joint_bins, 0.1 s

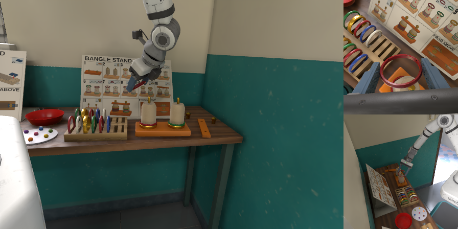R joints -17 31 117 72 43 27, 513 284 186, 2 68 -73, 94 23 24, 67. Torso joints 489. Base. Camera 164 -290 302, 64 70 -32, 75 -66 7

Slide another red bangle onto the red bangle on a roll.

134 132 129 140 137 122 146 128 128 128 128
